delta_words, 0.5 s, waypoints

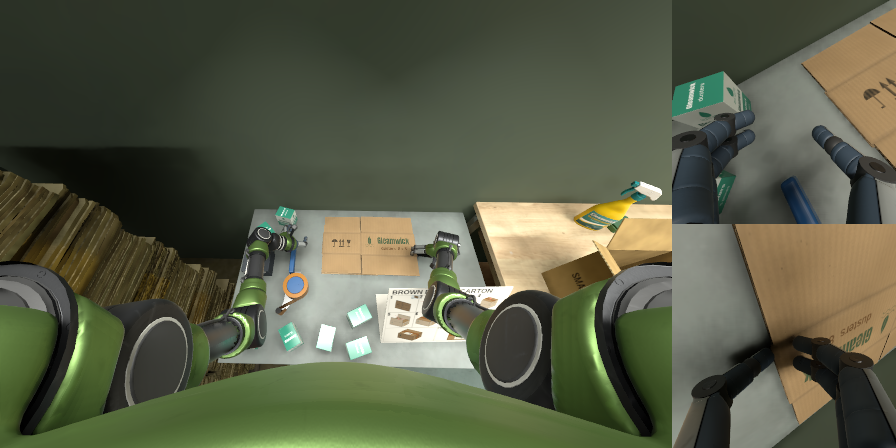R 385 1000 415, -43 87 26, -87 -47 13, 19, tips 0 -19 145, 12 18 147, -12 16 146. L -174 925 481, 24 69 68, 81 24 -54, 60, tips 0 39 146, 12 -38 146, -12 -38 147. Base. Head 0 60. Camera 1025, 0 87 50, 100 0 0

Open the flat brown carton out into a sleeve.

R left 50 away 1 tipaway 0 close 1t500501501m500501500 L right 0t500500500i500501500m500500500 B500500500
